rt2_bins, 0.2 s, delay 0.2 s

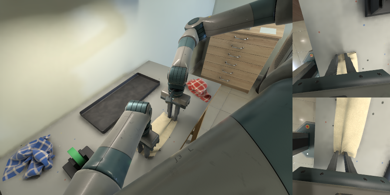R 400 84 795, 0 0 -100, 100 0 0, 23. L 403 326 795, 0 0 -100, 100 0 0, 26. Base. Camera 195 531 1378, 48 -56 -67, -79 -61 -5

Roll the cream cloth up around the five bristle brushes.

0 128 128 128 128 128 128 208 128 128 128 127 128 128 211 128 128 128
